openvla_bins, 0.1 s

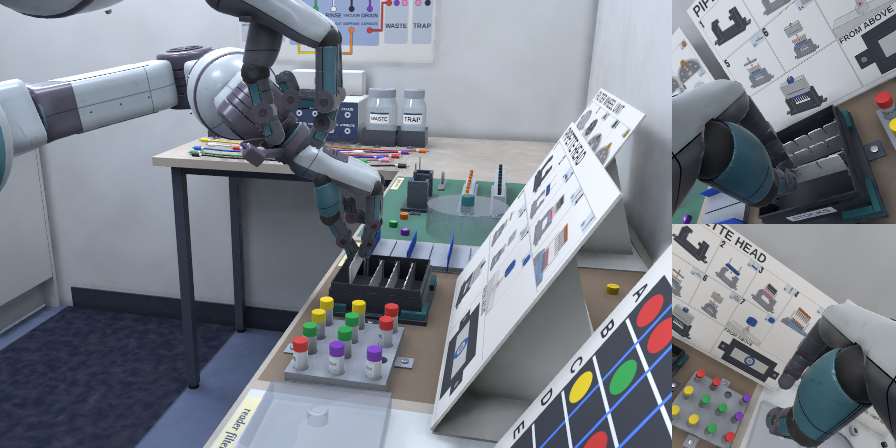R -44 -102 701, 0 95 30, 97 8 -24, 12, tips 22 35 153, 23 81 155, 8 54 93. L 33 33 977, 15 91 39, -99 14 5, 0, tips 21 -50 153, 25 -66 155, 9 -55 79. Camera 407, 0 -95 -30

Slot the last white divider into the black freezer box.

128 128 128 128 128 128 26 128 128 128 128 128 128 128 128 128 128 129 129 125 128 128 0 128 128 128 128 128 128 128 128 128
